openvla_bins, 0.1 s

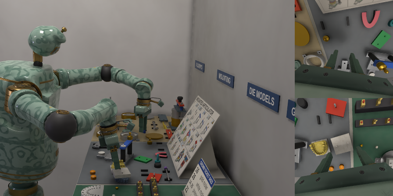R -122 246 1322, 17 96 23, 22 19 -96, 73. L -22 152 1702, -4 98 19, -32 17 -93, 36. Base. Camera 1426, 3 -98 -19

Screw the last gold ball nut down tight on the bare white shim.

128 128 128 128 128 128 170 131 130 137 128 96 122 91 128 128 128
